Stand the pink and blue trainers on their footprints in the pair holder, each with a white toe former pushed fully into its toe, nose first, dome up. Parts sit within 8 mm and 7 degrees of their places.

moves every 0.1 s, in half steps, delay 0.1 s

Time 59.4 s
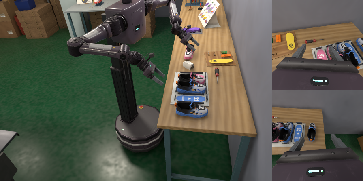C537 R524692522572565477481487403096e400629542 L600701642567561457446500416082e559633749

R573574498506504497500 L541442577498520496500
R573574498506504497500 L542442575498520496500
R573576498506504497500 L538446567498518499500
R572576499506504497500 L530454556498514499500
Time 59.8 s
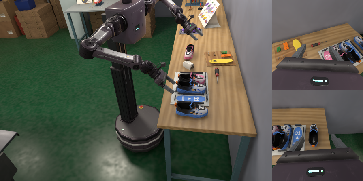C537 R541708522573565478477492403096e421629529 L610688658561558447434501425082e539624763

R570574498506504497500e610522477 L520468541498510499500
R571572497505504496500 L511480525498506499500e483500506
R565566498504504498500 L505490512e494508503
R556556499505502499500 Le499504502
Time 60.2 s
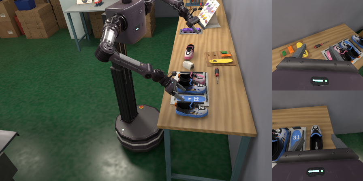C537 R557725521573564478474497403096e445634524 L615681668557557441428500430082e530622767

R538536498504502498500
R519522499
R507508499
R502500501 L496498500
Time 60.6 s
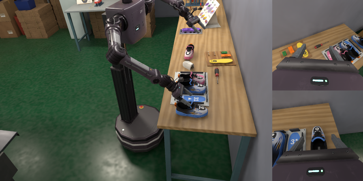C537 R566735521574564479473500404096e457640525 L615681668557557441428500430082e529622767

hold
hold
hold
hold
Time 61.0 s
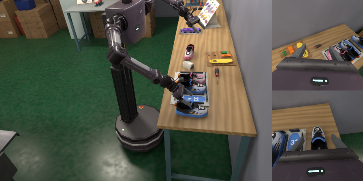C537 R566735521574564479473500404096e457640525 L615680668557557441428500430082e530622767

R496498500
L497498498
hold
hold
hold
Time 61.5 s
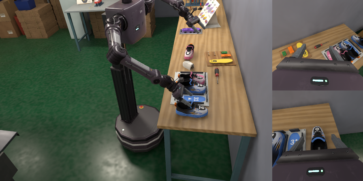C537 R566735521574564479473500404096e457640525 L615680668557557441428500430082e530622767

R500504500
R504514498
R509528496
R516538496
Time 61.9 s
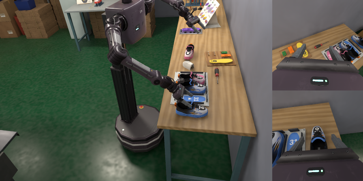C537 R567737521574564479473500404096e458641526 L615680668557557441428500430082e530622767

R520546493500502500500
R520548493
R515544495
R512536495
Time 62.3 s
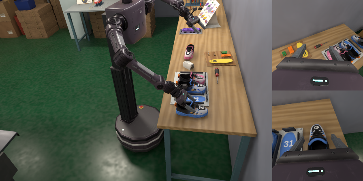C537 R572748519573565479472500404096e466647529 L615681668557557441428500430082e530622767

R509528496
R506520497
R504512498
R503506499
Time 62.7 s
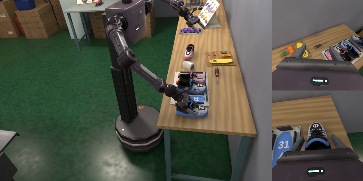C537 R574754519573564478472500404096e470652532 L615680668557557441428500430082e530622767

hold
hold
R497498501501500498460
R497498501501500498460
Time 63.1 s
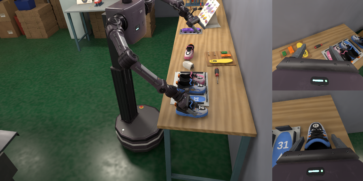C537 R575754519574564479472500404096e471653532 L615681668557557441428500430082e530622767

R497498498500500500460
hold
R497498501500500500460
R497500501500500500469
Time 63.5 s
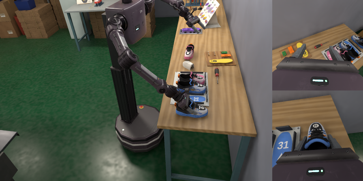C537 R574754518574564479472500404072e471653532 L615680668557557441428500430082e530622767

hold
hold
hold
hold
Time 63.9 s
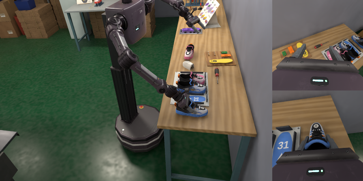C537 R574754519574564479472500404058e471653532 L615680668557557441428500430082e530622767

hold
hold
hold
R497492501
R497480501
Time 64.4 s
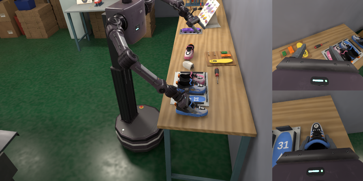C537 R574754519574564479472500404054e471653532 L615681668557557441428500430082e530622767

R500456500
R501438507
R501432523e487458483
R502434540500498500500
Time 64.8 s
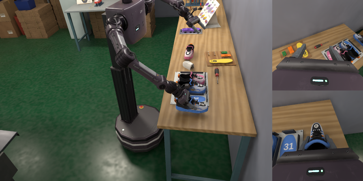C537 R575744520574564479472500404053e468648530 L615680667557557441428500430082e530622767

R506442563
R508450583500496500500
R509456593500496500500
R510458595500496500500
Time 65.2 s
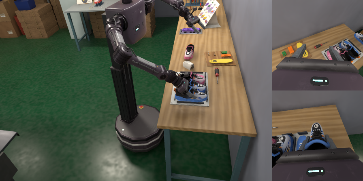C537 R576732535574564480474500403053e466642527 L615680668557557441428500430082e530623767

R509462590
R506466575500496500500e523492504
R504478550
R501486531
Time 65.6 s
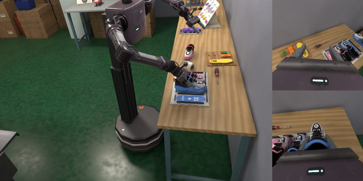C537 R578725553574564482477499403053e469640528 L615681668557557441428500430082e530623767

R499492513
hold
hold
R498508499
R500522500501498498500
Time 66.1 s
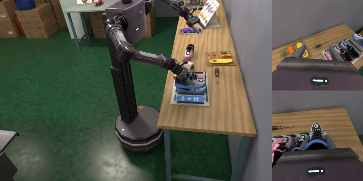C537 R578724556574565482477500403053e470640528 L615681668557557441428500430082e530623767

R504544500
R508560498501498498500
R506572497499498497500
R504574498499498497500
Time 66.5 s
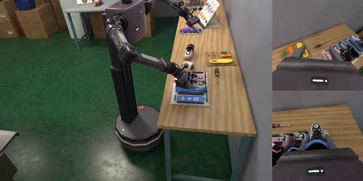C537 R580733556575564484478501402053e474645530 L615681668557557441428500430082e530623767

R500564500
R498550499
R497538501
R496528500
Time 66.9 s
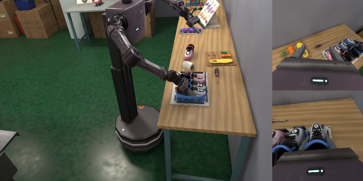C537 R581748555576563484479501402053e478653535 L615681668557557441428500430082e530623767

R496516500
R497508501500500500529
R498504499
hold
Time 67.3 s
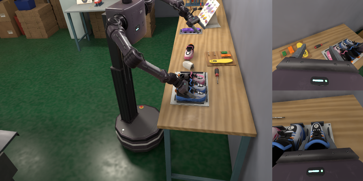C537 R581752555576563484479500402053e479655536 L615680668557557441428500430082e530623767

L498500499
hold
R497498501501500498500
hold
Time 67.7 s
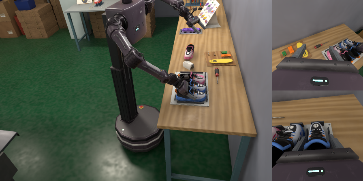C537 R581753555576563484479500402082e479656537 L615681668557557441428500430082e530623767

hold
hold
hold
R494490499e504490498 L492504491500502500500
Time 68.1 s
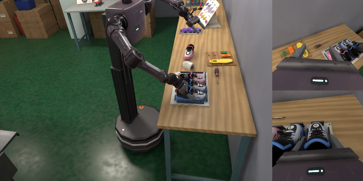C537 R581753555576563484479501402082e479656536 L615681668557557441428500430082e530623767

R488478500 L483512481
R480460502 L469526466502504501500
R469446505 L456538452502506501500
R461428503 L447548440503508499500
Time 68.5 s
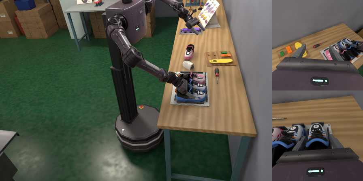C537 R579748556576563484479501402082e477652534 L612684664555558440427500432082e532623766

R452422503499502502500 L440554431503510502500
R447418493498502499500 L438556430503510502500
R443420479 L438558430502508501500
R438426463 L438558430502510501500
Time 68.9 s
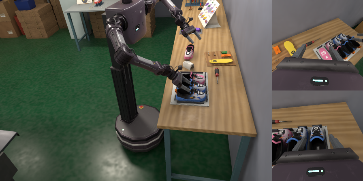C537 R569732556576563483478500402082e465643527 L601696649551560438422501437082e544626761

R437430453499502497500 L438556430503510502500
R437432445499504497500 L438556430503508502500
R437432445499502497500 L440558431502508501500e562546432
R438430444499502497500 L440556431502510501500e556548426
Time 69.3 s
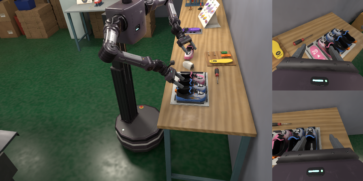C537 R556716546577562481477500403082e444634524 L588709633546562436418501442082e558635750

R438432444499502497500 L442554432502510501500
R437432445499502497500 L445552439502508501500
R437432445499504497500 L453544450502508501500
R437430445499504497500 L467530465
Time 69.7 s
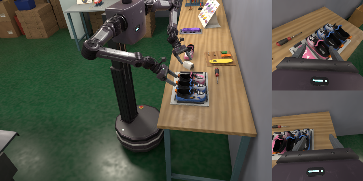C537 R542701533578560480475500403082e419629530 L576721618541563434415501448082e568646734

R440432447499502497500 L481518480502502501500
R446438453499502497500e437512549 L492506493
R454448460 L497500501
R467462472
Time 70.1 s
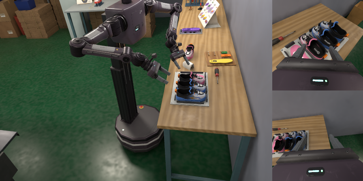C537 R529686521578558478473500404082e400630542 L571726612539564434413501450082e570651727

R481478485500502500500
R492488493
hold
hold
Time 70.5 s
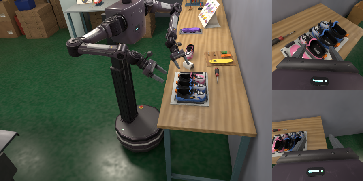C537 R524681516579558478472500404082e396631546 L571726612538564434413501450082e570651727

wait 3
R500498504 L500500504
R501498505 L501500505
hold
hold
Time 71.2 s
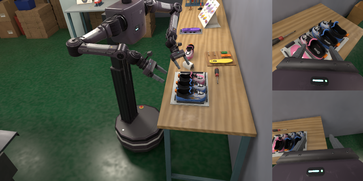C537 R525681516578558478472500404082e396631546 L571726612538564434413501450082e570651727

R498498503
hold
B499503500
B496511500
B492523500
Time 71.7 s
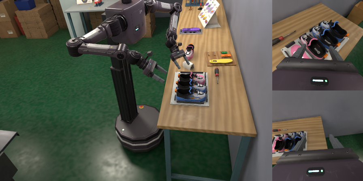C537 R525681517579558478472501404082e396631546 L571726613539565434413501450082e570651728

R500494512498500499500 B489535500
L501498514 B486545500
R502494513 B483553500
B481558500
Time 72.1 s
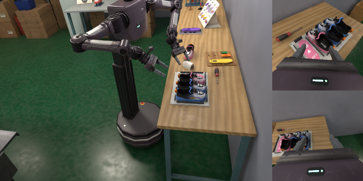C537 R529681534579557477472500404082e399631561 L575726630539564434413501450082e573651743

B481559500
B481559500
B482556500
B483550500
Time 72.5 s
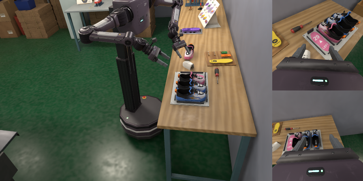C537 R535681561579557477472500404082e405631587 L581726657538564434413501450082e580651769

B486543500
B489534500
B493523500
L499500495500500500500 B496511500
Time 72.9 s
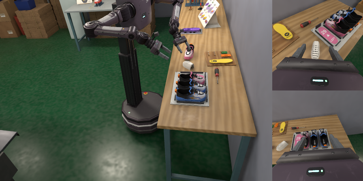C537 R539680580579557477472500404082e410631608 L586726676538564434413500450082e585651789

hold
L494498494
hold
hold
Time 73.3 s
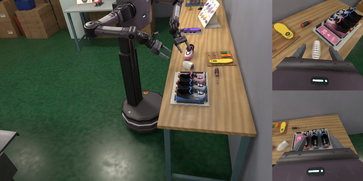C537 R539681580579557477472500404082e411631610 L585726676538564434413500450082e585651792

hold
hold
hold
hold
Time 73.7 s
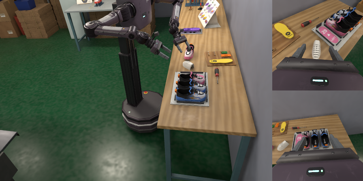C537 R539681581579557477472500404082e411631610 L586726677538564434413500450082e585651792

hold
L499508502
L498520503
L498538503
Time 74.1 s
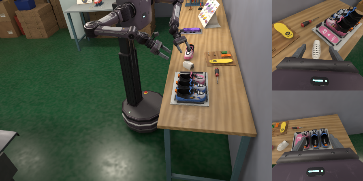C537 R539681581579557477472500404082e411631610 L586728677538564434413501450082e585651792

L499554502
L500562500
L498558499
L497542501
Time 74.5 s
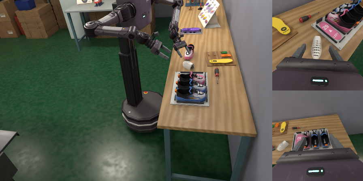C537 R539681581579557477472500404082e411631611 L586740677538564434413500450082e585657788

L498526503
L498512503500502500500
hold
hold
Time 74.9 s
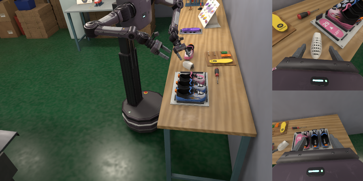C537 R539681581579557477472500404082e411631611 L585745676538564433413500451082e584660785

hold
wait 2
L502506501
L504514498
L508526491
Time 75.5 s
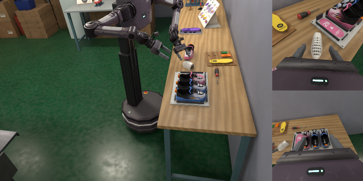C537 R539681581579557477472500404082e411631610 L586746676538564433413501451082e584660785

L511536485
L511542485499498502500
L511540485
L509532489
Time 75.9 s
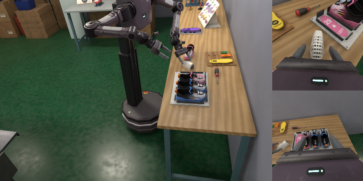C537 R539681581579557477472500404082e411631610 L588754673538564433413500450082e583664780

L504524493
L502514497
L501506498
L502502501
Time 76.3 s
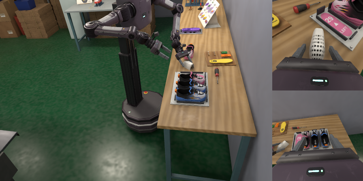C537 R539681581579557477472500404082e411631611 L589759671538564433413500450082e582668776

hold
hold
L499498502500500500496
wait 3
L500500504500500500496
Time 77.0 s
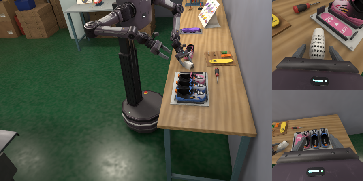C537 R539681581579557477472500404082e411631611 L590759671538564434413500450078e582668776

hold
L499500502500500500496
L499498502
L499498502500500500496
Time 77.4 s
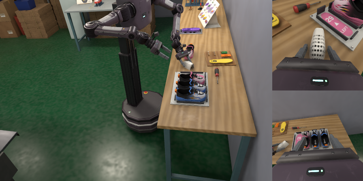C537 R539681581579557477472500404082e411631611 L590759671538565434413500450070e582668776

hold
L501498503498500499496
hold
L498500503500500500496
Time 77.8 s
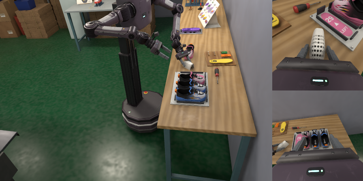C537 R539681581579557477472500404082e411631611 L590759671538564433413500450062e582668776

hold
L499498502500500500496
hold
hold
